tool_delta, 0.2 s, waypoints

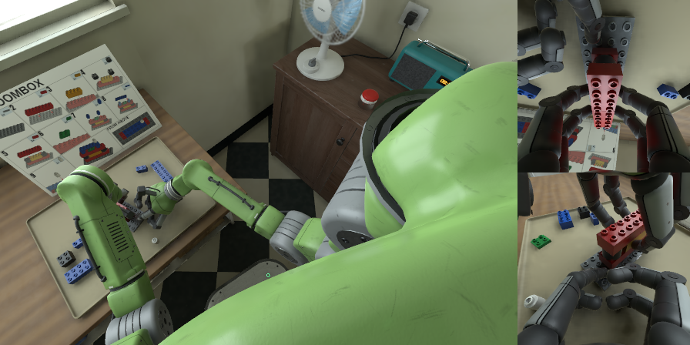R -365 713 225, -80 53 -28, -33 0 94, 0, tips 0 0 147, 18 11 108, -18 11 108, -18 -11 108. L -444 682 247, -37 91 19, -47 -1 -88, 29, tips 18 22 147, 18 -23 147, -18 -23 147, -18 22 147. Base. Camera 1538, 0 89 46, 100 0 0

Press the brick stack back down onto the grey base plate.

R496501503500500500500t500500500i500500500m500500500r500500500 L500500500500500500485t500494498i500509498m500508498r500491497 B500500500
